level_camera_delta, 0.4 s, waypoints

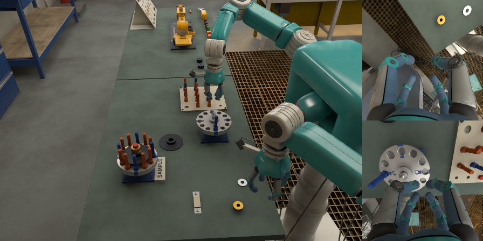R 121 722 1080, 2 100 1, 71 -2 70, 20, tips 0 -17 123, 17 0 123, 0 17 123, -17 0 123. L 207 632 518, -1 100 0, -19 0 98, 45, tips 0 29 123, 29 0 123, 0 -29 123, -29 0 123. Base. Camera 890, -1 62 78, 100 2 0

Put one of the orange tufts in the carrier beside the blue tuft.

R498560627499493503500t500500500i500500500m500499500r500500500 L500500500500500500501t500501500i500500501m500500501r500500501 B500500500
